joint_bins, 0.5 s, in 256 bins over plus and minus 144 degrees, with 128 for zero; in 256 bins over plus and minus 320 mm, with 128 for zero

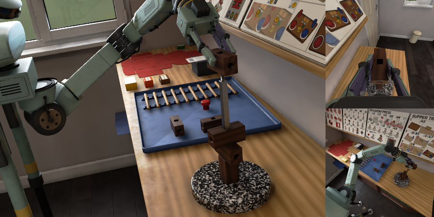R joints -21 116 65 82 53 61 -167, 674 -416 349, 7 -83 -56, -100 -8 0, 31. Torso joints 587. Base. Camera 384 -1121 564, 19 90 -39, 96 -26 -13

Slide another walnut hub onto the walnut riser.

126 125 130 134 130 124 127 40 128 128 128 128
